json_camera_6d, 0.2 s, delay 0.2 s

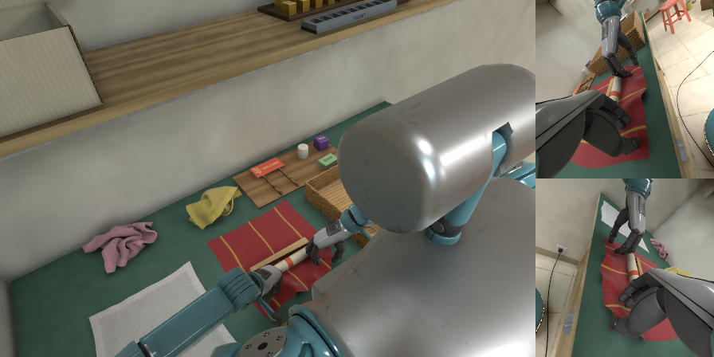R 162 224 910, 5 75 66, -100 6 1, 30, tips 15 23 124, 21 69 126, 4 68 125. L 8 302 834, 6 74 67, -41 62 -66, 28, tips 15 -25 125, 21 -68 126, 4 -68 125. Base. Camera 794, -6 -75 -66
{"right": {"position": [0.162, 0.224, 0.910], "rotation": [0.035, 0.661, -0.750, -0.998, 0.060, 0.007], "gripper": 0.030, "thumb": [0.015, 0.023, 0.124], "index": [0.021, 0.069, 0.126], "middle": [0.004, 0.068, 0.125]}, "left": {"position": [0.008, 0.302, 0.834], "rotation": [0.909, 0.237, -0.343, -0.413, 0.625, -0.663], "gripper": 0.028, "thumb": [0.015, -0.025, 0.125], "index": [0.021, -0.068, 0.126], "middle": [0.004, -0.068, 0.125]}, "base": [0.000, 0.000, 0.000]}

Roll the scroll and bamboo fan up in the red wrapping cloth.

{"right": {"position": [0.163, 0.226, 0.912], "rotation": [0.034, 0.660, -0.751, -0.998, 0.062, 0.009], "gripper": 0.032, "thumb": [0.015, 0.021, 0.125], "index": [0.021, 0.068, 0.126], "middle": [0.004, 0.068, 0.125]}, "left": {"position": [0.008, 0.302, 0.835], "rotation": [0.909, 0.237, -0.342, -0.412, 0.625, -0.663], "gripper": 0.028, "thumb": [0.015, -0.025, 0.124], "index": [0.021, -0.068, 0.126], "middle": [0.004, -0.068, 0.125]}, "base": [0.000, 0.000, 0.000]}
